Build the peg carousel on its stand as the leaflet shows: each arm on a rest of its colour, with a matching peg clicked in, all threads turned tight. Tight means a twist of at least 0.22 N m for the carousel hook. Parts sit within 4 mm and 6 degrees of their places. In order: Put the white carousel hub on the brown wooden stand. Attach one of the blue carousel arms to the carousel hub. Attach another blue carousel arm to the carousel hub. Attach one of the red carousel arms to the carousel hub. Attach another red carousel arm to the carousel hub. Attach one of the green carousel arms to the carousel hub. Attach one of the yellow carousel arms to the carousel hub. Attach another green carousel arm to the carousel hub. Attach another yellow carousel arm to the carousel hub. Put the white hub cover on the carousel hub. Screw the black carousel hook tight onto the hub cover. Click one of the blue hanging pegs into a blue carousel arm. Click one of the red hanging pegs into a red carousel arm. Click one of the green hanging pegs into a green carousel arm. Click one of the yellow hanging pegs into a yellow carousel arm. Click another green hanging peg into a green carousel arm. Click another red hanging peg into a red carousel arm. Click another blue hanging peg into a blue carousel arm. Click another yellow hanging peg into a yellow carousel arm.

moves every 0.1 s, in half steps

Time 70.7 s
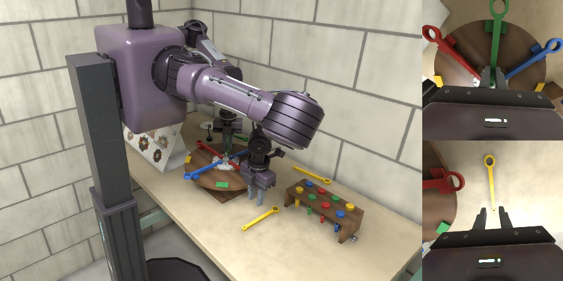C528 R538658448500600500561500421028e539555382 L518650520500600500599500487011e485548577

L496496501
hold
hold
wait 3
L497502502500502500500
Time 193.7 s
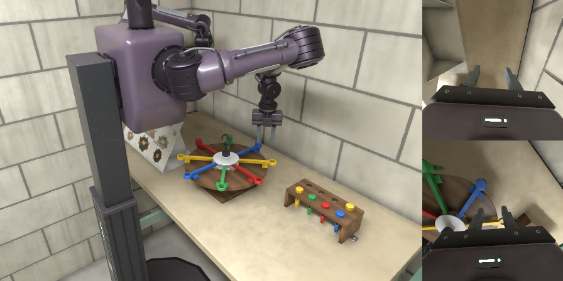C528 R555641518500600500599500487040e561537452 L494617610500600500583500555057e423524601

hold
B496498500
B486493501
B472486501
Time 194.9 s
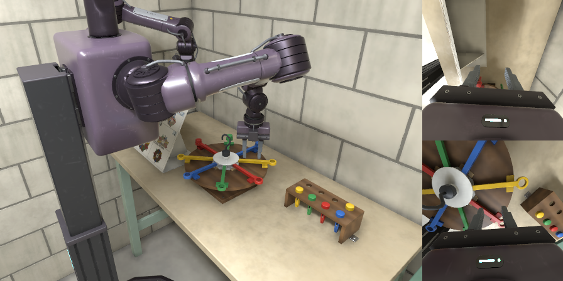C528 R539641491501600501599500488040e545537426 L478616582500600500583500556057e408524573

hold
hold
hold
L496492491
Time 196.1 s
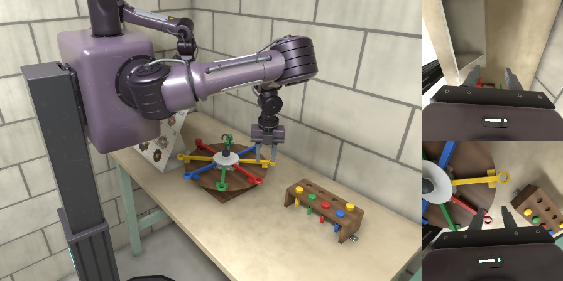C528 R553642483501600500599500488040e547537417 L477616583500600500583500556057e407524573

R601530435500502500500e505514468
R596532439e506534474
R582536443e506542484
R557534459500500500500e503538498
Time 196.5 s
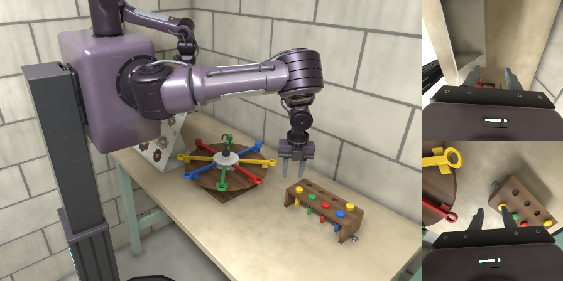C528 R574650470500600500599500487040e548543410 L478616583500600500583500556057e407524573

R532532476e502534503
R512520489e500528507
hold
R497498499
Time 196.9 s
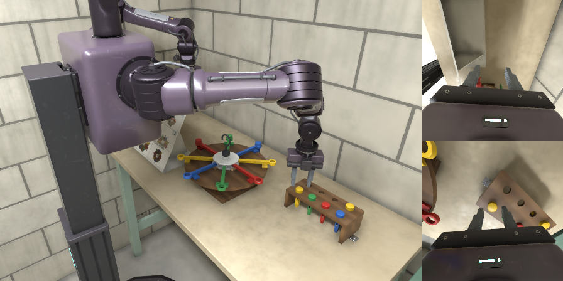C528 R578655467500600500599500487040e548548409 L478617583500600500583500556057e407525573

hold
hold
hold
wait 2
R497496499
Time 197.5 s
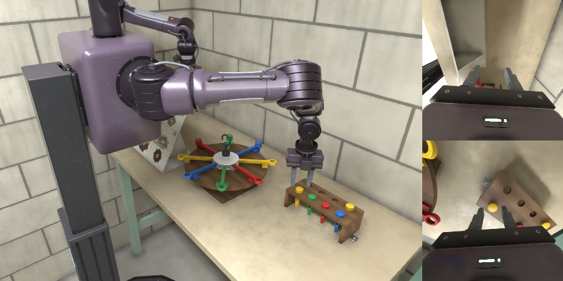C528 R578655467500600500599500487040e548548409 L478616583500600500583500556057e407524573

hold
hold
hold
R499512498
R499526498
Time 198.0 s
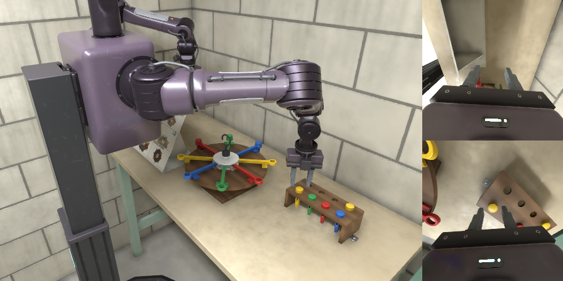C528 R578656467500600500599500487040e548548410 L478616583500600500583500556057e407524573

R498526497
R501516497
hold
R498500497
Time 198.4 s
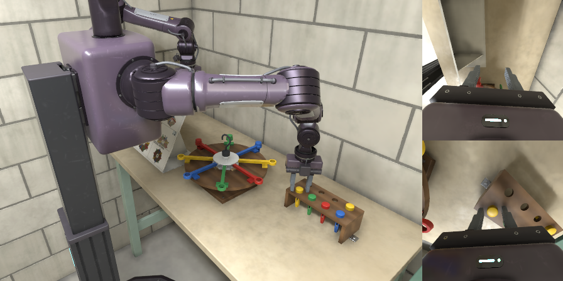C528 R578661467500600500599500487040e548551411 L478617583500600500583500556057e407524573

R496498498500500500460
hold
R499498498
hold
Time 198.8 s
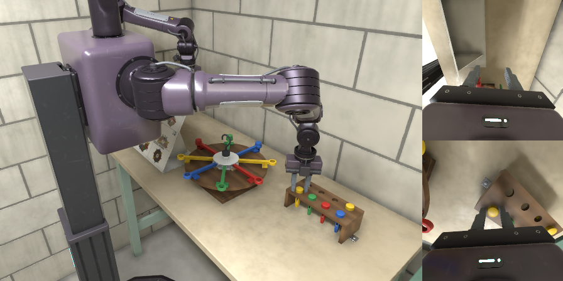C528 R578661467500600500599500487025e548551411 L478616583500600500583500556057e407524573

hold
hold
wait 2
R499472498
R499444498
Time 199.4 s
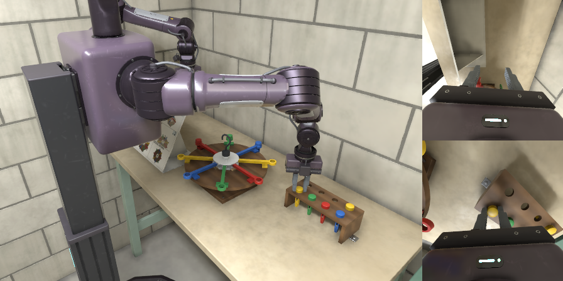C528 R578659467500600500599500487024e548550410 L478617583500600500583500556057e407524573

R499418498
R494404499e496452488
R479408505500496500500
R459424514498492501500
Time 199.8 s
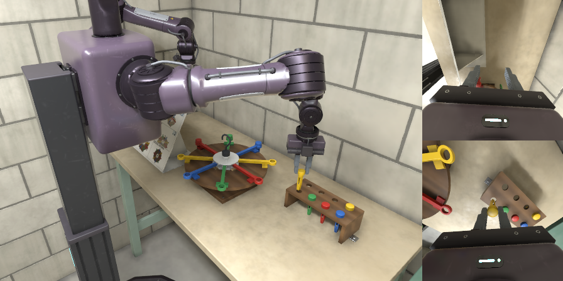C528 R577641468500600501599500488024e548540405 L478616583500600500583500556057e407524573

R429444527498484501500
R404458540500478500500
R387470544500476500500e498482528
R384476546500476500500e497482541
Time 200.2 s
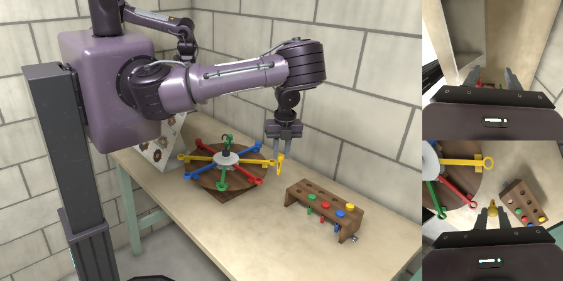C528 R558631476500600500600500503024e547535407 L478616583500600500583500556057e407524573

R384482546500476500500e496488551
R382486544499476503500e497496556
R384486546499476503500e490486567
R385486545501476502500e480470577
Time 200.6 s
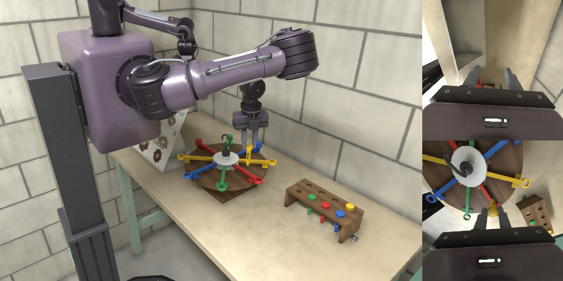C528 R532628487500600500598500521024e546532419 L478617583500600500583500556057e407524573

R385486545500476500500e478474578
R382486544500474500500e475488583
R384486543501474502500e469496585
R384486543501476502500e461498585
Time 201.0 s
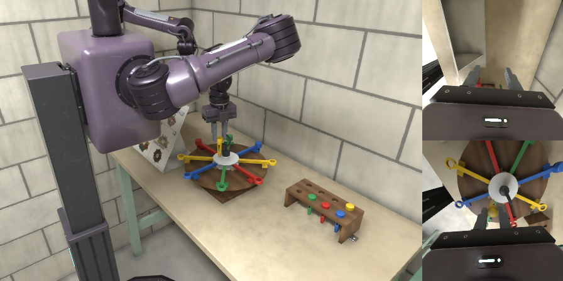C528 R507626497500600500592500540024e539528437 L477617583500600500583500556057e407524573

R385490545501476502500e454500588
R387494544500476500500
R392504540500478500500
R403516535501480502500
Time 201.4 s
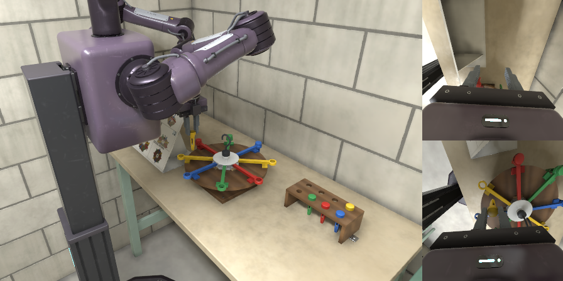C528 R482625507500600499583500555024e528529457 L478617583500600500583500556057e407524573

R435526523501486502500
R466530511503492501500
R489524502
R499512496
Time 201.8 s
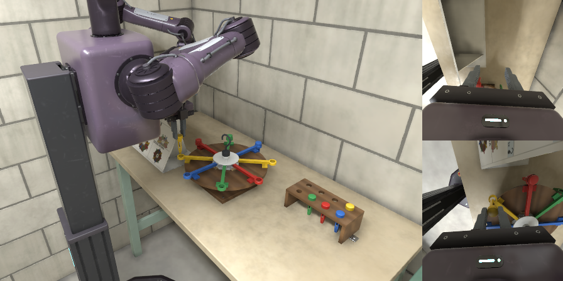C528 R472632511500600500579500561024e522533464 L478617583500600500583500556057e407524573

R501502497500500500500
R499500498
hold
hold
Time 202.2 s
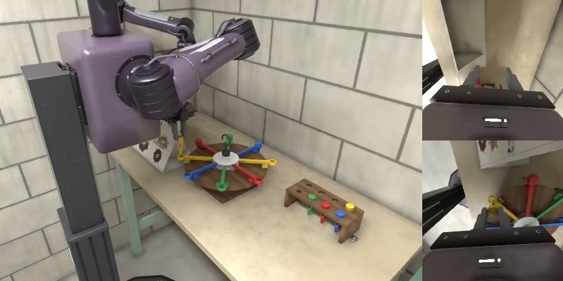C528 R473632511500600500579500561024e522533465 L478617583500600500583500556057e407524573

hold
hold
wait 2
R499496496
hold
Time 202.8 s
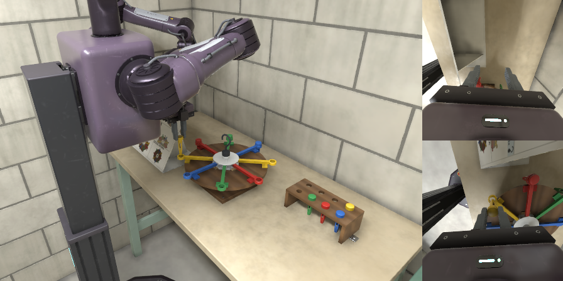C528 R473632511500600500579500561024e522533464 L478617583500600500583500556057e407524573

hold
hold
R501498497
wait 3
R499508496
R499518496
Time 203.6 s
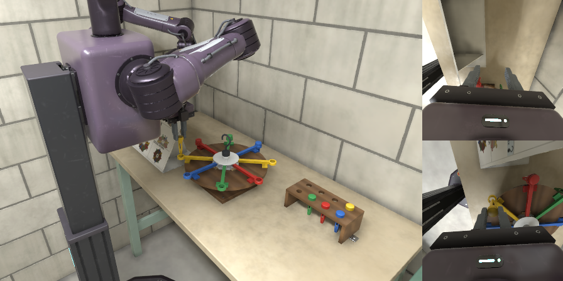C528 R473633511500600500579500561024e522534464 L478617583500600500583500556057e407524573

R499530496e496514508
R501540497e495522511
R501552497e492528513
R499560496
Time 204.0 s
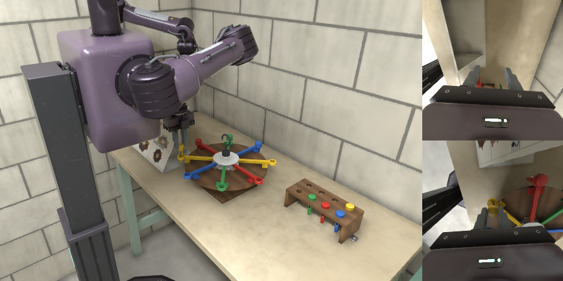C528 R473643511500600499579500561024e521538467 L478617583500600500583500556057e407524573

R498548497
R499532498
R501526497
R499522496
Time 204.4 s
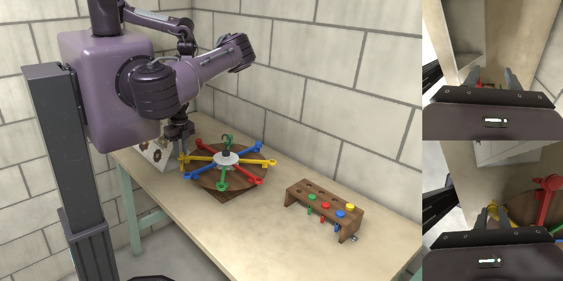C528 R473651511500600500579500561024e520543468 L478616583500600500583500556057e407524573

R501520497
hold
R502508496
R501498494
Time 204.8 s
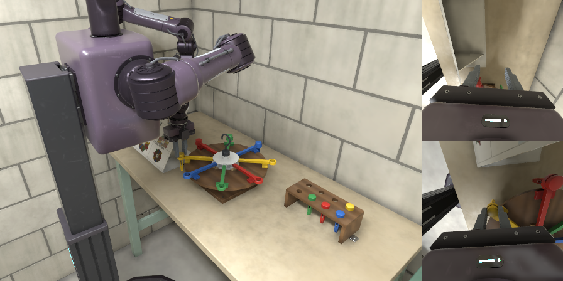C528 R473651511500600500579500561024e520544468 L477617583500600500583500556057e407524573

R501490494
R500482493
hold
R498490494
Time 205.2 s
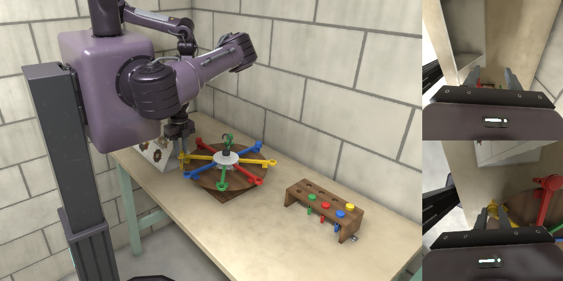C528 R473649511499600500579501561024e521543467 L478617583500600500583500556057e407524573

hold
hold
R499502498
R499508498502500499516
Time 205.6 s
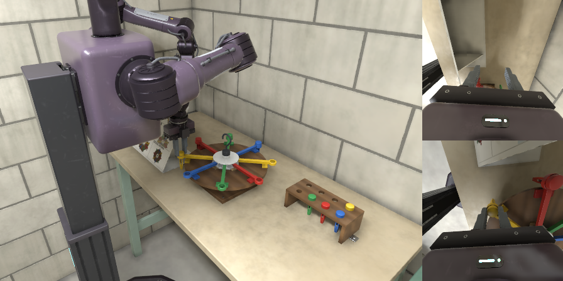C528 R473650511500600500579500561024e520543468 L478616583500600500583500556057e407524573

R499506498
hold
hold
hold
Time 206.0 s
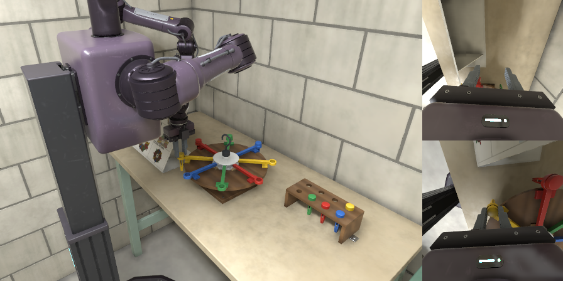C528 R473651511500600500579500561031e520544468 L478616583500600500583500556057e407524573

hold
R499494496
R502476496
R510454493
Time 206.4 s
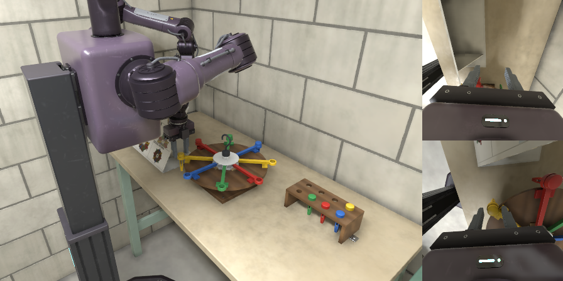C528 R473649511500600500579500561040e521543467 L478617583500600500583500556057e407524573

R537448479e529462468
R569454462e547458445
R594466453e556468430
R606480446e557478420
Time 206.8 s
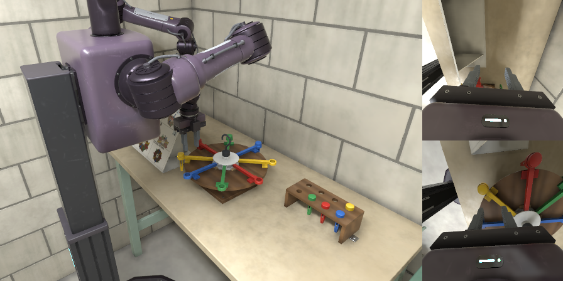C528 R486639504500600500579500561040e530534456 L477617583500600500583500556057e407524573

R610490444e551484416
R610494444e545484413
R608496445e536484415
R608498445
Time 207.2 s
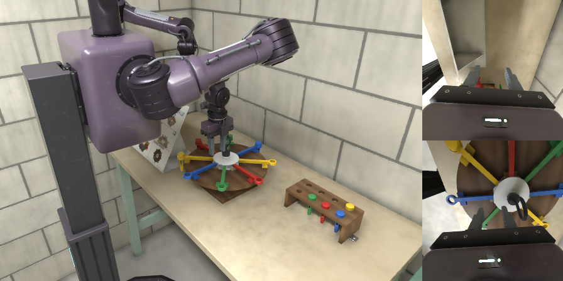C528 R511638492500600500579500561040e541530436 L478617583500600500583500556057e407524573

R611498446
R611498446
R611498446
R610498444e511512434
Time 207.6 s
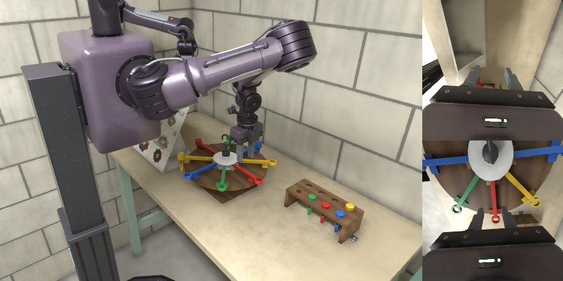C528 R535639481500600500579500561040e545530418 L478616583500600500583500556057e407524573

R611498446e510524437
R608498445e507530444
R608500445
R611504446e504528471
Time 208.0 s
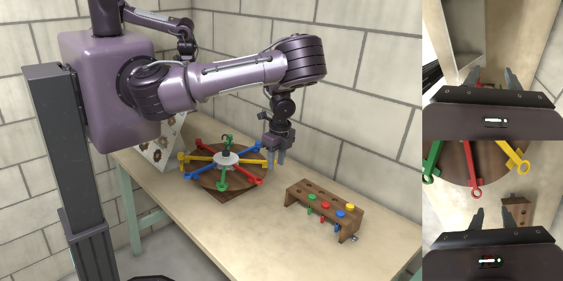C528 R560639469499600500579500561040e546534404 L478617583500600500583500556057e407524573

R607514448e505530482
R600528448e506540491
R586548455
R565566467
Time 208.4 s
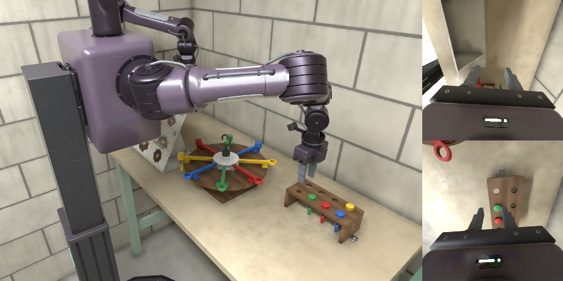C528 R582646459499600500579500561040e548542401 L478616583500600500583500556057e407524573

R535570483
R509560496e504550519
R497542499
R494526499499500498460
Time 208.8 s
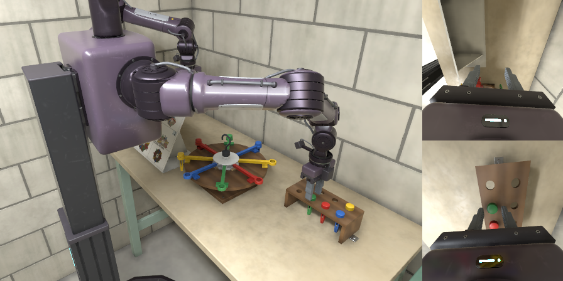C528 R587660456499600500579500561040e548551404 L478617583500600500583500556057e407525573

R496510501
R496504501
hold
hold
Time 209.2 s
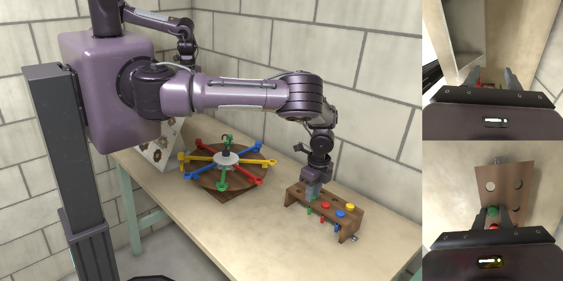C528 R586661457500600500579500561025e548552405 L478616583500600500583500556057e407524573

R499496498
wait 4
R497496499
hold
hold
hold
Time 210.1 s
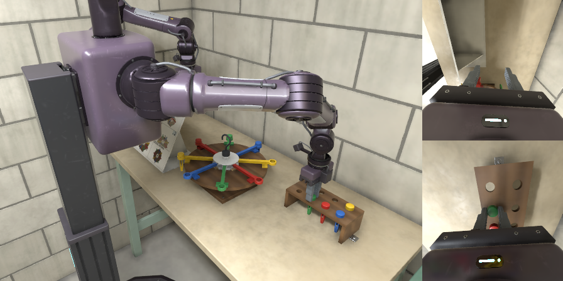C528 R586661457500600500579500561024e548552405 L478616583500600500583500556057e407524573

R496472498
R496444498
R499418498
R495406496501502502500
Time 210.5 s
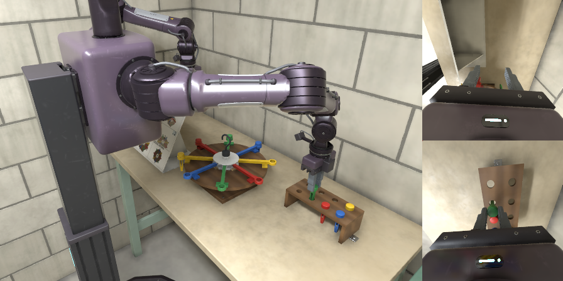C528 R586648457500600500579500561024e548547402 L478616583500600500583500556057e407525573

R478408500501506502500
R457424501498512501500
R422444503498522501500e492476471
R391460504500532500500e492486467
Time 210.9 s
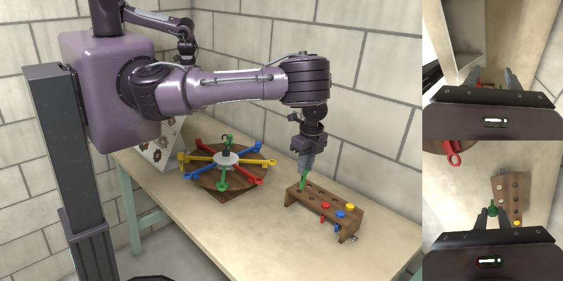C528 R574634458500600500586500550024e546540394 L478616583500600500583500556057e407524573

R380472505500536500500e492484474
R375482506500536500500e494484492
R374486507499536503500e497488499
R374488507499538503500e500482510
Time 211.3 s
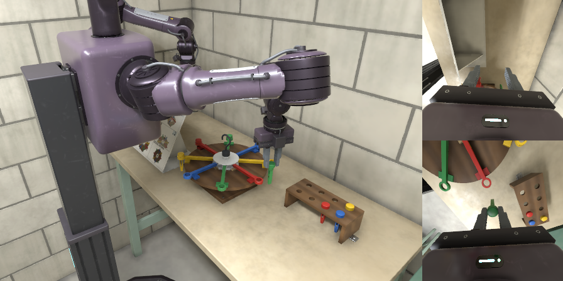C528 R547630459500600500597500524024e544537389 L478616583500600500583500556057e407524573

R374492507501538502500e501482523
R374494507501536502500
R380496505499534503500
R391500504499532503500
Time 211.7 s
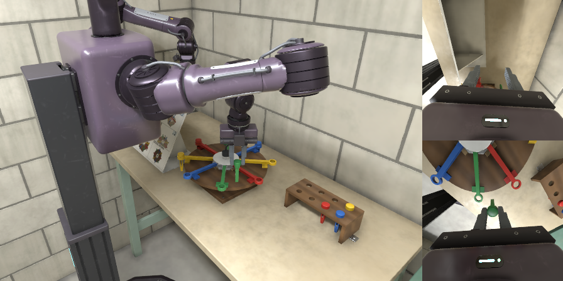C528 R520629461500600500600500498024e545535395 L478616583500600500583500556057e407524573

R419508505501524502500
R448512502501516502500
R474512498500508500500
R491510497
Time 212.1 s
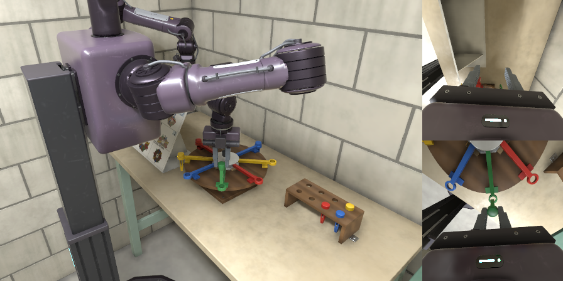C528 R511632461500600500599500488024e547537403 L478617583500600500583500556057e407524573

Re501498504
R501500497
hold
hold
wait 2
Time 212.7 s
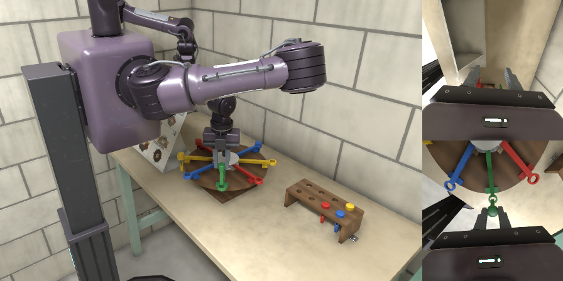C528 R511633461500600500599500488024e547536404 L478617583500600500583500556057e407524573

hold
R501498497
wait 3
R501506497500502500500
R502518496500504500500
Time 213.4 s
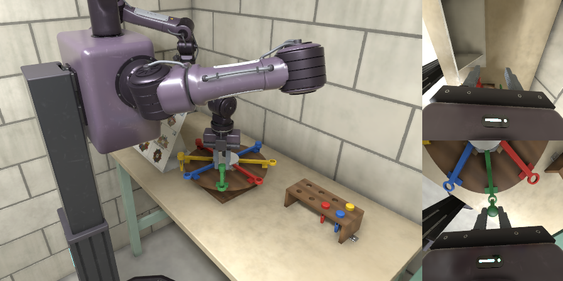C528 R511634461500600500599500487024e547537404 L478616583500600500583500556057e407524573

R499530496
R498540497
R501552497
R501560497e505532514
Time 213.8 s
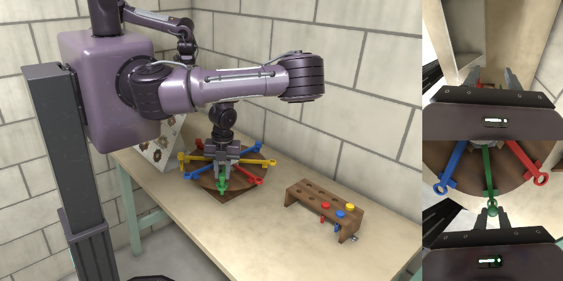C528 R512645461500600499599500486024e548543406 L478616583500600500583500556057e407524573

R498550497
R499534498
R499526498
R499522496
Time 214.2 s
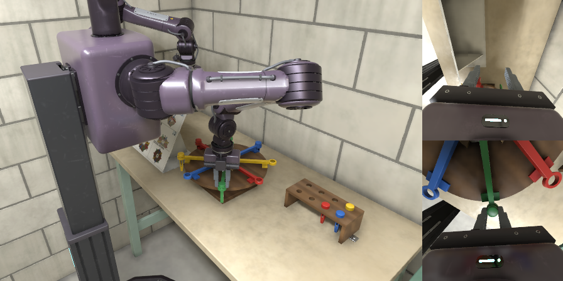C528 R511651461501600500599499486024e548547408 L477616583500600500583500556057e407524573

R501520497
R499518496
R499506496
R499496496
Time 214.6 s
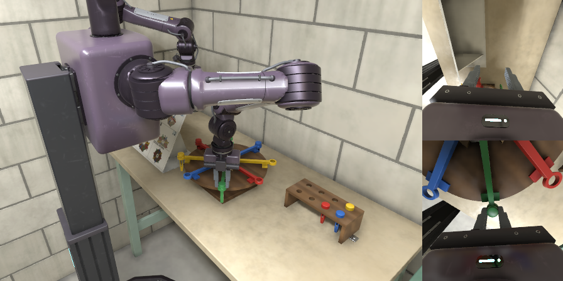C528 R511651461500600500599500486024e548547408 L478617583500600500583500556057e407524573

R498488497
R498480497
hold
hold
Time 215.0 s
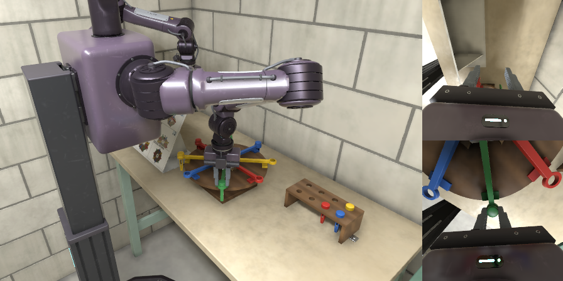C528 R511649461500600500599500486024e548546407 L478616583500600500583500556057e407524573

R499494498
hold
R499496498
R499504498
R499510498501500502516
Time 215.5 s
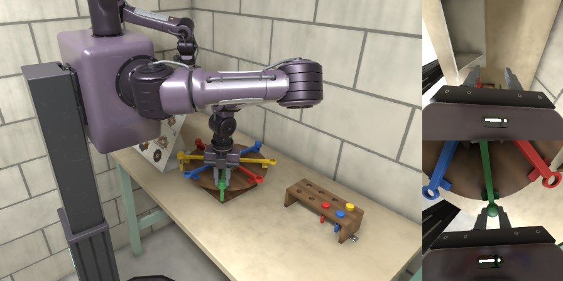C528 R511650461500600500599500486024e548547407 L478616583500600500583500556057e407524573

hold
R499500498
hold
hold
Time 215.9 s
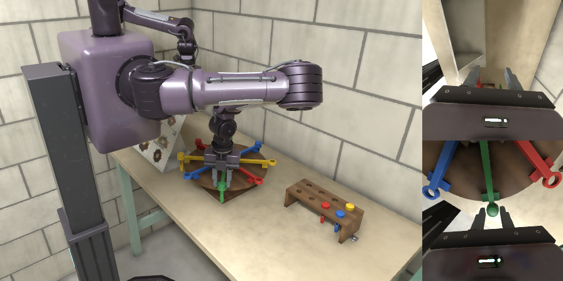C528 R511651461500600500599500486039e548548407 L478616583500600500583500556057e407524573

hold
R499494496
R502476496
R509458496e496472488
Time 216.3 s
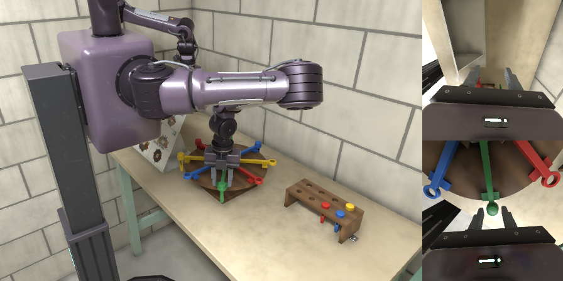C528 R512649461499600500599501486040e548546406 L478617583500600500583500556057e407524573

R536454492e495466465
R569462484e492474442
R597480479e490486436
R612498476e489496442
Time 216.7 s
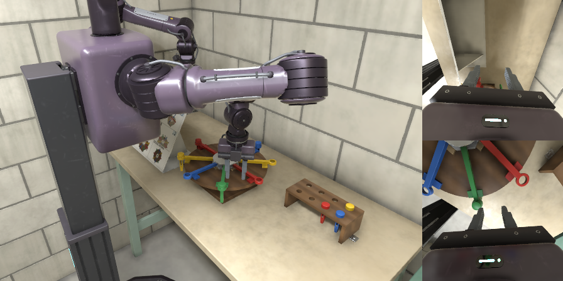C528 R525642459499600500599501486040e547541395 L477616583500600500583500556057e407524573

R617506476e490502461
R617510476
R616512478
R615514477
